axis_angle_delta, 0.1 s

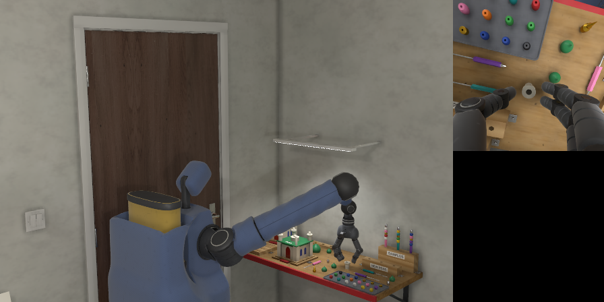R 800 -380 57, -1 0 -100, -12 99 0, 47, tips 0 -35 176, 15 34 178, -15 34 178. Base. Camera -1581 -1869 1049, 71 69 -16, 70 -72 -1

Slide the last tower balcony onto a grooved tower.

position: 0.2 0.0 -0.6; gripper: 3.8; thumb: 0.0 0.4 0.1; index: 0.0 -0.4 0.1; middle: 0.0 -0.5 0.0
base: 0.0 0.0 0.0
